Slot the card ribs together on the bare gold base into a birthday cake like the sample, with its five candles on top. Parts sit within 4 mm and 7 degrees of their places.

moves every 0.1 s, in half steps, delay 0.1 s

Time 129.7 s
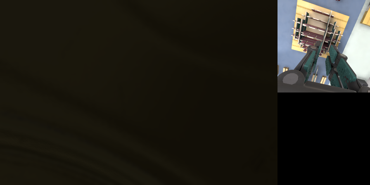C532 R505570386499600501572500569022e536453283

R576520429e552496442
R570540434e549506456
R560552442e542512469
R544548459e529512482
R529534474498498498500e516508491
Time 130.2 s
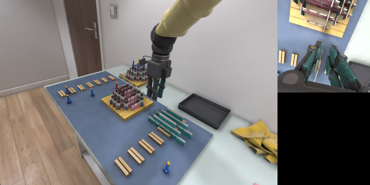C532 R523578370499600501572500569022e547454273

R512516484
hold
hold
hold
hold
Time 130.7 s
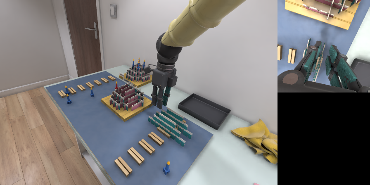C532 R527582366500600500571500570022e549455271

R498500502
hold
R497500503
hold
hold
hold
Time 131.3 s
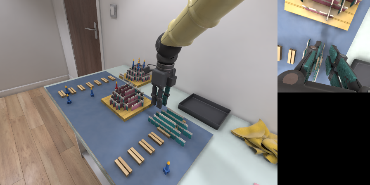C532 R526583367500600500572500570022e549455272

R500510500
R500522500
R500532500
R500534500
R498528500
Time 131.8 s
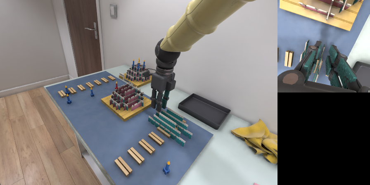C532 R527588367500600500572500570022e549457274

R498518500
R498508500
hold
hold
R500498500500500500478
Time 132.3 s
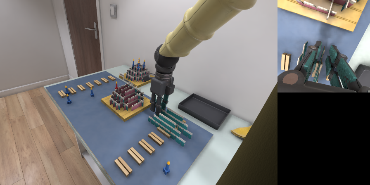C532 R526592367500600500572500570022e548458277

hold
hold
R498500500
hold
hold
R498492500
